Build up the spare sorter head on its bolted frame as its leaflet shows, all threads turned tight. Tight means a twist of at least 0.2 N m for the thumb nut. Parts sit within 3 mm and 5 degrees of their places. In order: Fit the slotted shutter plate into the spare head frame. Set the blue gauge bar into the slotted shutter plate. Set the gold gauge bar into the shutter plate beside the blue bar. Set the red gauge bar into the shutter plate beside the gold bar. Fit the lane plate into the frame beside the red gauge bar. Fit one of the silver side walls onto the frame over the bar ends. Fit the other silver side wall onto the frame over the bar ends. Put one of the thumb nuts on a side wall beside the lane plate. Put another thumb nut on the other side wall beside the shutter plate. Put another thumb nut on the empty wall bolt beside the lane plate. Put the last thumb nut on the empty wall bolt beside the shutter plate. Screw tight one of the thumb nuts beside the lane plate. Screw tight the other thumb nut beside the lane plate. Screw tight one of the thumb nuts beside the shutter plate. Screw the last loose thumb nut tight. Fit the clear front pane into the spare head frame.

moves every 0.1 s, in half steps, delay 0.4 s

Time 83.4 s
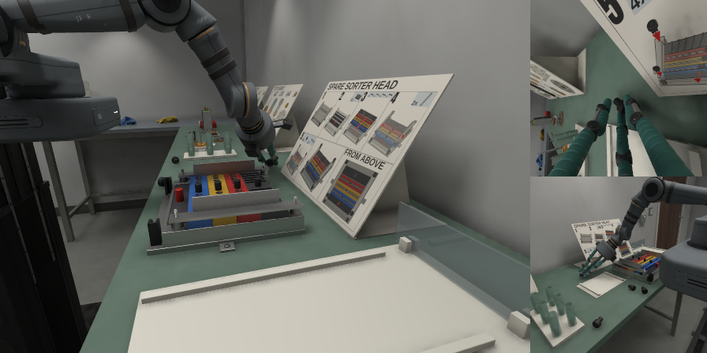C517 R501550472523565573575537444028e451456401

R489480437432466465500
R492480438431466469500
R493482443432466473500
R489482444431466477500
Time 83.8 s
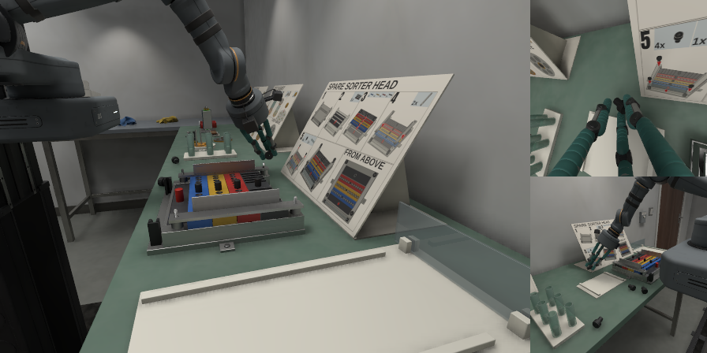C517 R498541460531582549589493455028e444439403

R486482441428466482500e509456582
R486480439425466486500
R485480437424468490500
R487480437424468492500
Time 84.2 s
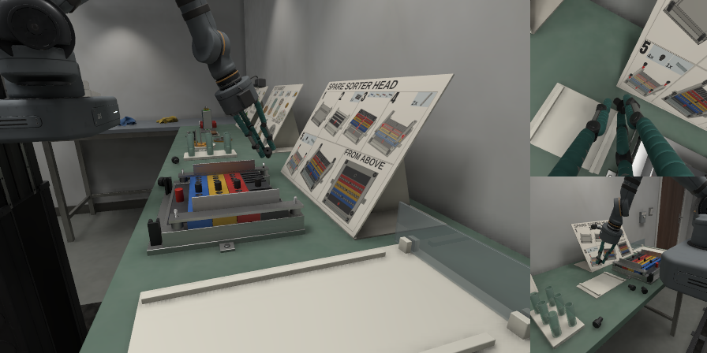C517 R497537448541589520591461485028e443422411

R489494452439476495500
R493512469461486499500
R498516483480492499500
R499508494
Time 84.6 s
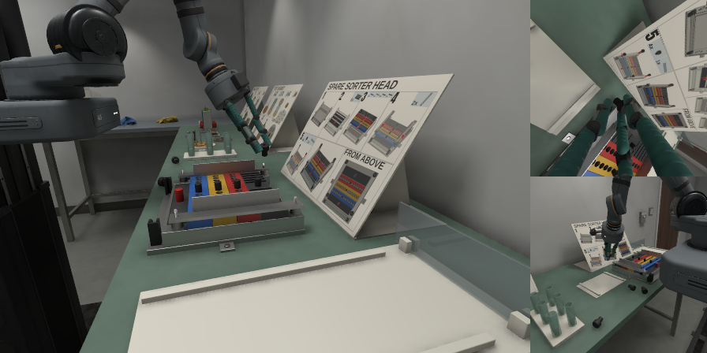C517 R494532433551584482583458537028e444415427

hold
hold
hold
R503502497
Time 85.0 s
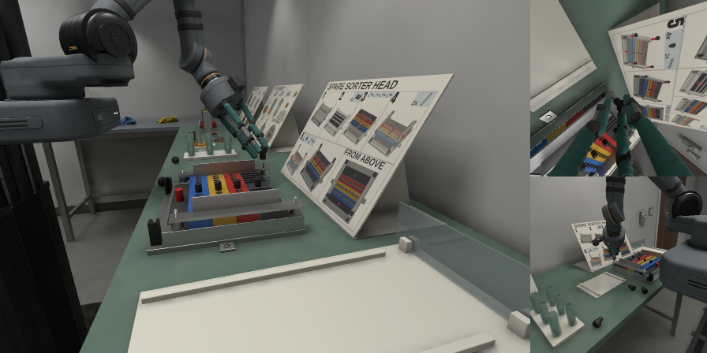C517 R493533428555577467577468555028e445419440

R504504493501502502500
R504504493
R501504494
R500504498
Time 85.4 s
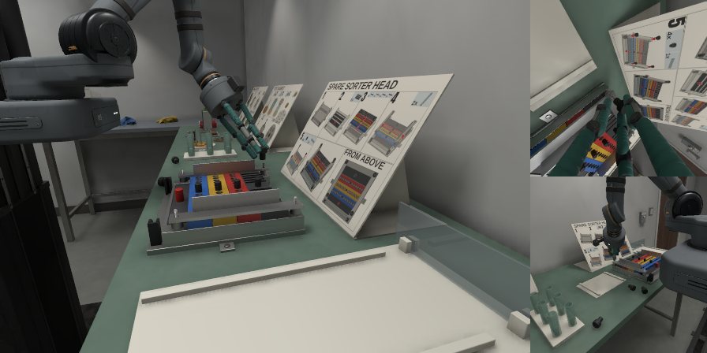C517 R493533427555577467577468555028e445419440

R500504500
R500504502
R500506500
R500508500
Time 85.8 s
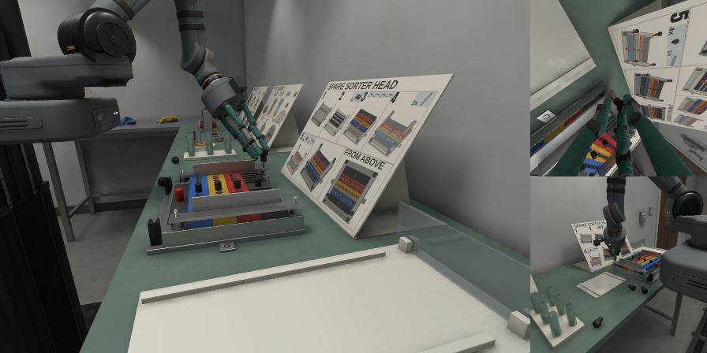C517 R494534426554578467578469554028e446419439

R500510500
R500510500
R500510500
R500508500
